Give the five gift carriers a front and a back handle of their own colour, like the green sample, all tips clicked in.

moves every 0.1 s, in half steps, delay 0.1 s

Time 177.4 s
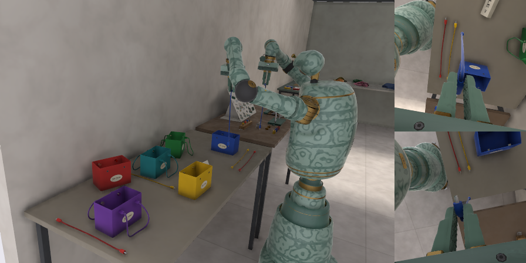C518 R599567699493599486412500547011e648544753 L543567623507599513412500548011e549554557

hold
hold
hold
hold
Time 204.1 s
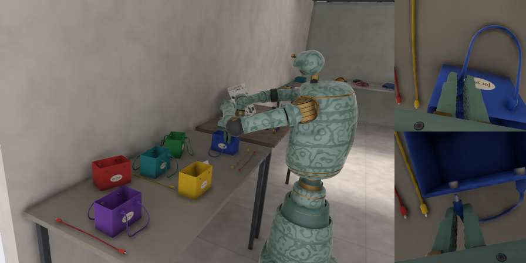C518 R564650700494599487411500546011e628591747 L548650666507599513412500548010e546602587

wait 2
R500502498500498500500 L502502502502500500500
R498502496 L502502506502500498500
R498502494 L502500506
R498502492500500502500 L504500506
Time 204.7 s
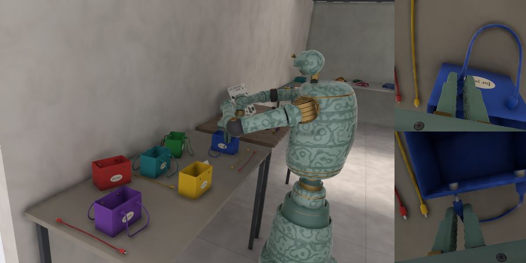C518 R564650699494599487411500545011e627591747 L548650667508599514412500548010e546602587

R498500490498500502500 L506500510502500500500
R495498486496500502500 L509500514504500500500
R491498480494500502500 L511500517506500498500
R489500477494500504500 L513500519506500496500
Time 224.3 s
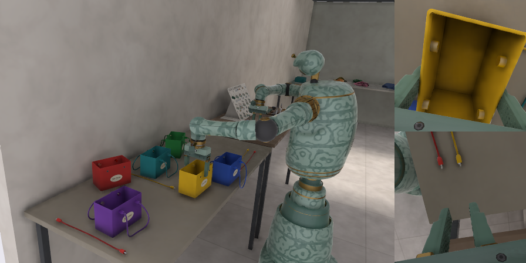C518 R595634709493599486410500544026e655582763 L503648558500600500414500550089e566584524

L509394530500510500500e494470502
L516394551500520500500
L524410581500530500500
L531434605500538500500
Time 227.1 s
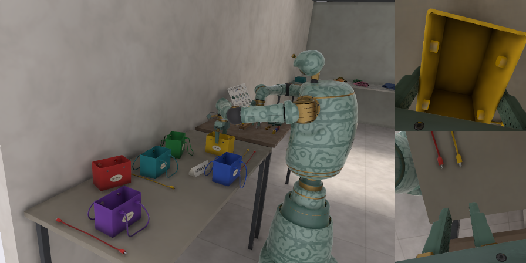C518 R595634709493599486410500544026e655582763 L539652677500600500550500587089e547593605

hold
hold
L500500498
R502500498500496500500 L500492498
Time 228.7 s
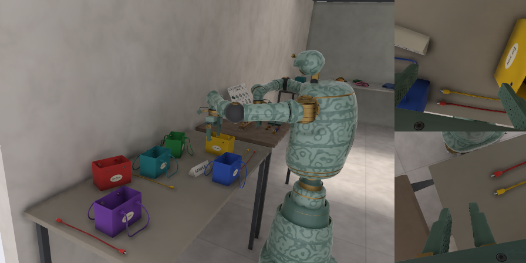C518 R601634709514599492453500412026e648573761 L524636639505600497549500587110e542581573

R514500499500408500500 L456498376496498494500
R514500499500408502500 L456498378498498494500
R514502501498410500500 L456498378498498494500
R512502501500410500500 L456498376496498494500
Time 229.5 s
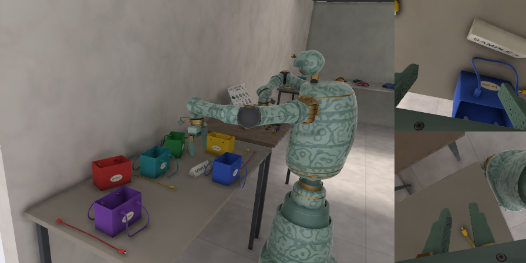C518 R606634710510599512579500438026e644562758 L504635585513599493547500588110e552577542

R506502500500460500500 L479500447498500500500
R504502500500478500500 L491502470
R502502500 L498502490
L500500500
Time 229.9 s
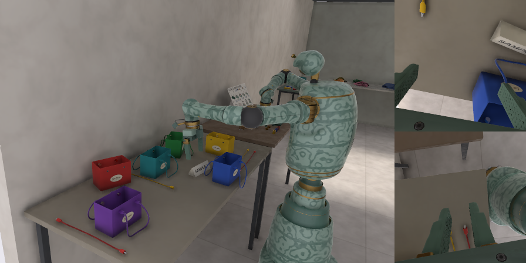C518 R607634710506599514592500462026e645560758 L500635574513599493547500589110e554576539

hold
hold
B501503500
B506511500
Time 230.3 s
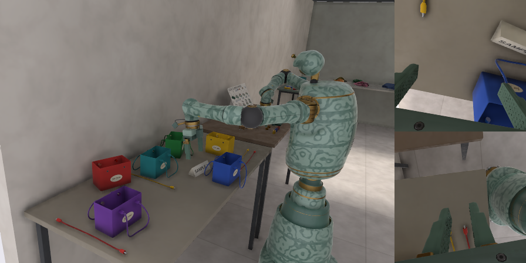C518 R607634710506599514592500461026e645560758 L500634574513599492547501588110e554576539

L498504498500500498500 B512522499
B517532499
B519537499
B519538499
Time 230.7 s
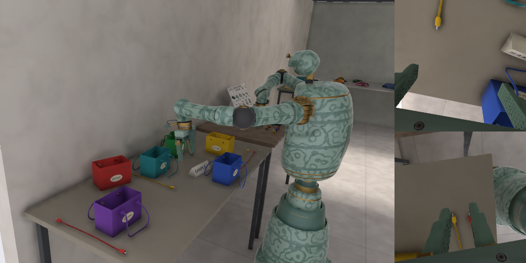C518 R597634703506599514592500461026e637560752 L490634568514599492547501588110e545576534

B517533499
B514526499
B508516499
hold
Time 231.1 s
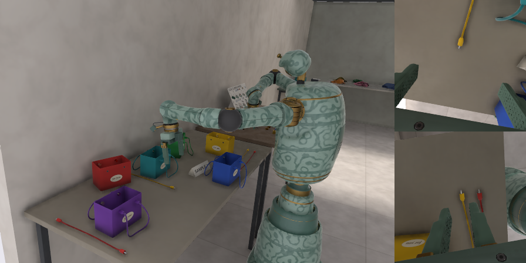C518 R584634694506599514592500461026e624560742 L477635559514599492547500588110e531576525

hold
hold
hold
hold
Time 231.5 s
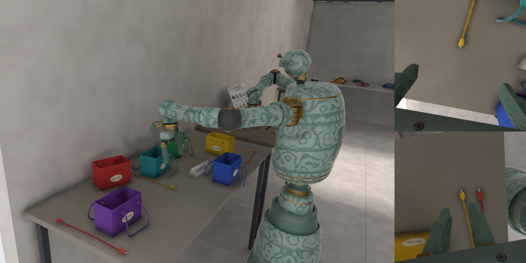C518 R585634694506599514592500461026e623560742 L477634560514599492547501588110e530576524

hold
hold
hold
hold
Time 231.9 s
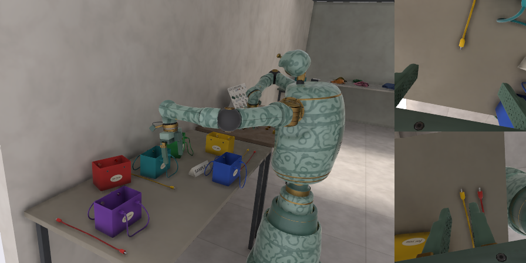C518 R584634694506599514592500461026e623560742 L477634559514599492547500588110e530576524

R500512500 L500512500500500500460
R502526500 L502526500500500500460
R502548500 L502548500500500500460
R502566498 L500566500500500500460
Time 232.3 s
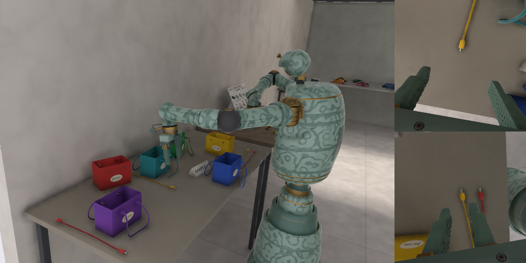C518 R584638694506599514592500461026e622561742 L477638559514599492547500588070e530577524

R502574498 L500574498500500500460
R502572500 L502570498502500502485
R504554500 L502554500
R502532498 L502532500500500500500
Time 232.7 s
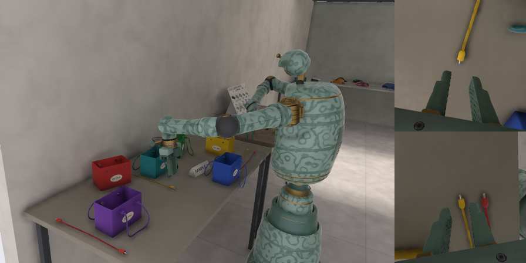C518 R585652694507599514592499461026e618570741 L477652559514599493547500588026e529583525

R502516498 L502516500
hold
hold
hold
R498510498 L498510500500494500500
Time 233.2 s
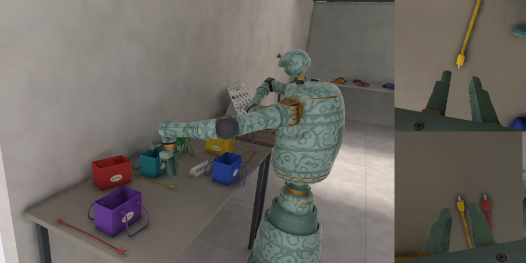C518 R585656694506599514592500461026e618573741 L477656559514599493547500588026e529585526

R496522492500502500500 L494522500500490500500
R491542486502506500500 L492542500500484502500
R489556485502506502500 L490554502500482502500
R494556490500504502500 L494554502500488500500
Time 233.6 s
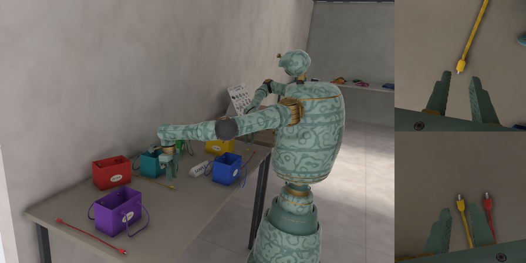C518 R584661692507599515591500459026e615577739 L476661559514599494540500592026e528587528

R498546496 L498544500
R502534498 L502530500
R502520500 L500518500
L500510498
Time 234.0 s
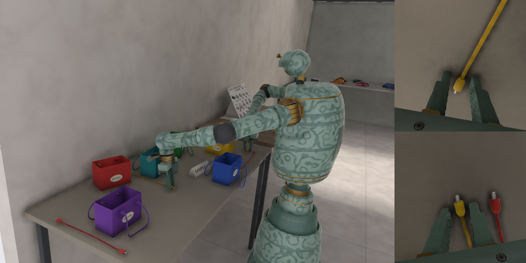C518 R583672691507599515590500457026e612584737 L475671560515599495535500594026e528592531

hold
hold
R502508500500500500475 L500506498498500500474
hold
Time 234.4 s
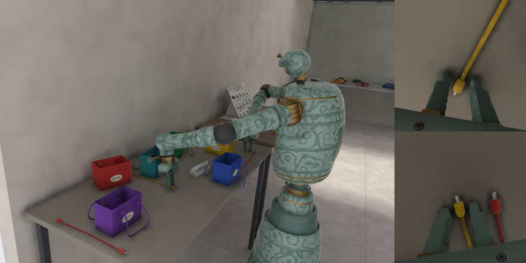C518 R583672691506599515590501457025e612584737 L475671560515599495535500594026e528593531

hold
R500508500
R500502500 L500500496
R500490500 L500486496
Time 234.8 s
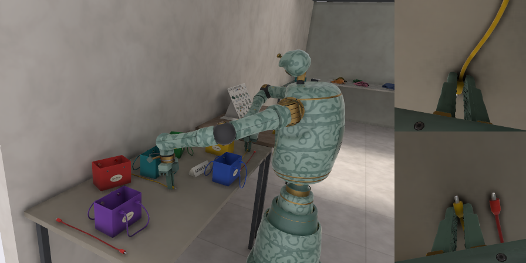C518 R583672691506599514590501457011e612584738 L475671560515599495535500594011e527593532

R500466500 L500458500
R502436500 L502426500
R502412502 L502402500502500500500
R502396500 L502388500
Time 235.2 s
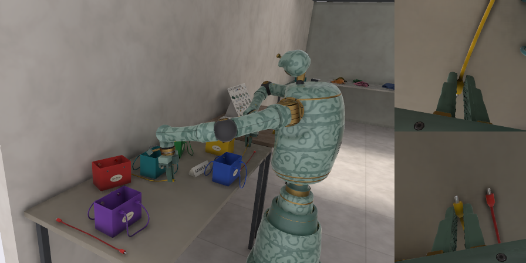C518 R583661691506599514590501457011e613579739 L475659560514599494535501594011e528588528

R502396500 L500378500
R502406500 L502376500
R502426500502504498500 L502374502
R502450500502510498500 L502374502
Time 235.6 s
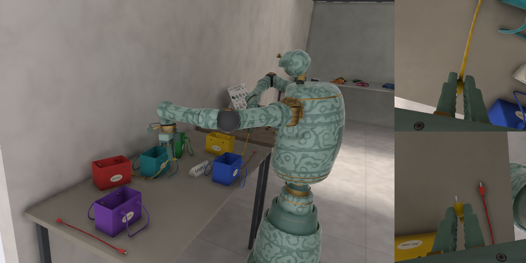C518 R583639691506599514590501457011e618565740 L475632560514599495535500594011e529577525

R500462500500524498500 L500376500
R500458500500542500500 L500376500
R502446500500560500500 L504376504500498498500
R502436500500574500500 L508376506500496500500e503418528
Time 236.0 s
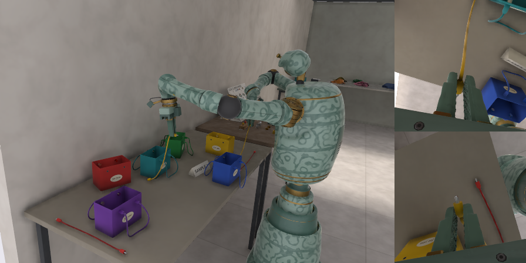C518 R583628690510599513577501436011e620560740 L475603560514599495535500594011e529564526

R500430500500582500500 L517378513500492500500e513414527
R500430500500584500500 L531386527500484500500e519418525
R502428500502584500500 L550402542500476500500
R502428500502584500500 L569422557500466500500
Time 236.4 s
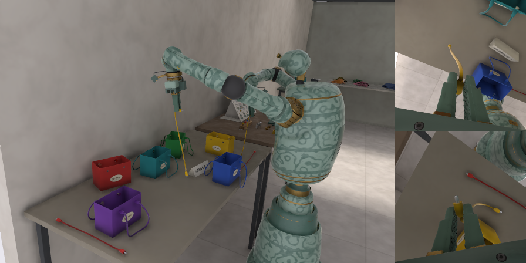C518 R583612690515599504524500403011e624556741 L480577564514599496526500597011e532546532

R500428500500586500500 L583446570500458498500e522470493
R500428500500586500500 L592472578500454498500e514486489
R502428502500584500500 L596488581500452498500e505504488
R504428506500584500500 L598498581502452498500e496512494
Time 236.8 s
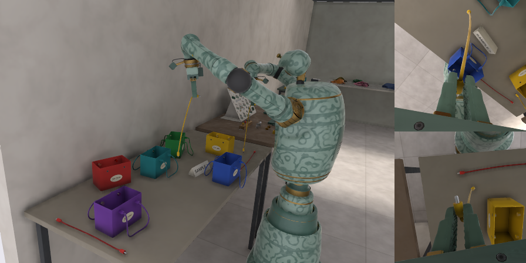C518 R583597691514599495466500406011e628551741 L496567577514599500498501600011e536540530

R505430512502586500500 L598504583502452498500e486520505
R507432518502584500500 L598504583502450498500e477524517
R511436525500584500500 L598504583502450498500e473522529
R514440535500584500500 L598502583502452498500
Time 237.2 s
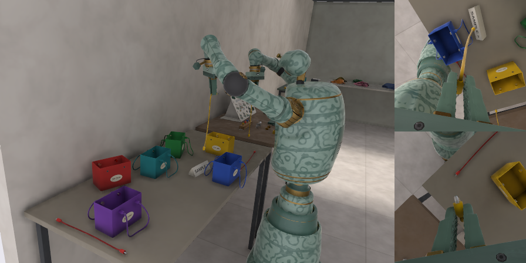C518 R584579694507599487412500453011e635547742 L521566598513599506457500590011e534543531

R516450545500584500500 L598504583502452498500
R521458555502586500500e556492505 L600504585502450498500
R523472557502578500500 L594504580502452498500
R521486553500568500500 L583502570502458498500
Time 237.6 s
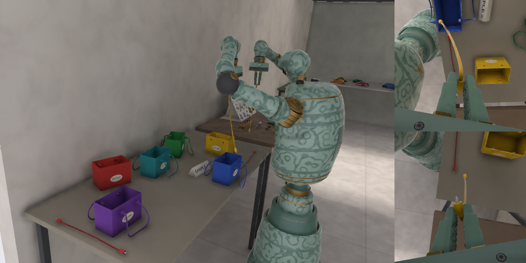C518 R588568705497599485401500517011e646546743 L542566615509599510427500569011e528545544

R514494541500552500500 L565502555504468498500
R509500528502534500500 L542504536504480498500
R505502512502518500500 L523504519502488498500
hold
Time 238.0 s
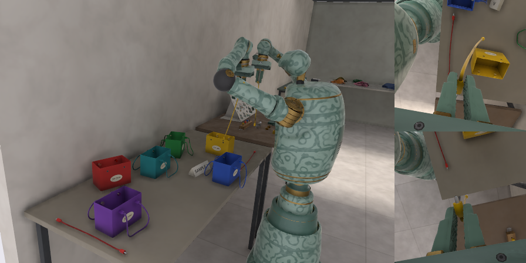C518 R591566713492599487413500550011e654548744 L555566626507599513414499552011e525544558

L502502502
R500502500500500500500
hold
hold
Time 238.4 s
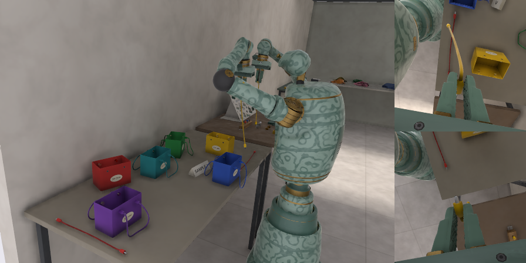C518 R591566713492599487414500551011e654548744 L555567626508599513414500551011e525544559

hold
R502502498
hold
hold
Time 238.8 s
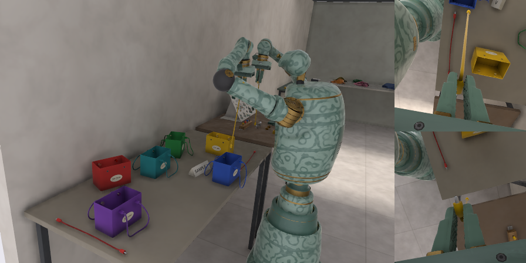C518 R591566713492599487414500551011e654548744 L555567626508599513414500551011e525544559

hold
hold
hold
hold
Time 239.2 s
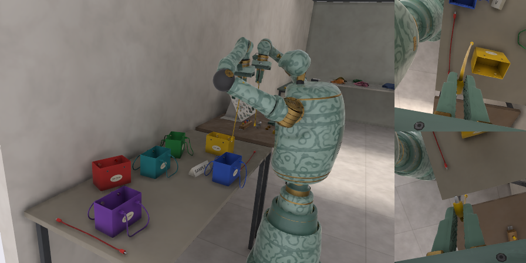C518 R591566713492599487414500551011e654548744 L555567626508599513414500551011e525544559

hold
hold
hold
hold
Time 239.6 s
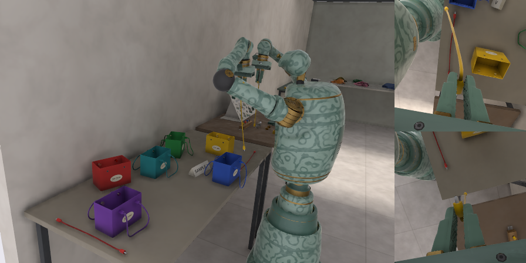C518 R591566713492599487414500551011e654548744 L555567626508599513414500551011e525544559

hold
hold
hold
hold
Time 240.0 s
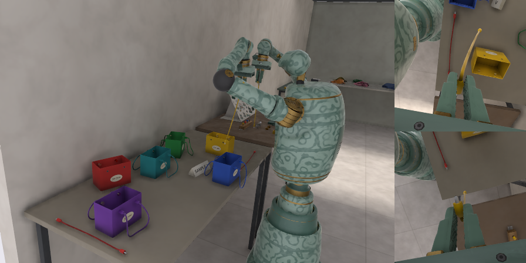C518 R591566713492599487414500551011e654548744 L555567626508599513414500551011e525544559

hold
hold
hold
hold
